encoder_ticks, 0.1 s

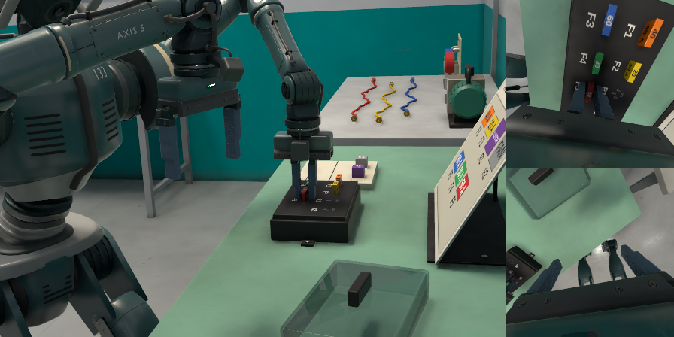R joints 107 13 -83 90 107 -101 79, 417 3 243, 0 0 -100, 0 -100 0, 110. L joints -6 125 -19 129 106 -50 145, 300 390 68, -1 0 -100, 90 44 0, 18. Torso joints 340. Base. Camera 1082 -652 486, -64 72 -27, 76 65 -6
3269,2201,1105,3068,3267,900,2946,110,1974,3473,1834,3516,3259,1480,3698,18,340,0,0,2048

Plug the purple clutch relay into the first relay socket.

3269,2201,1105,3069,3266,901,2946,110,1995,3477,1825,3514,3273,1470,3683,24,340,0,0,2048
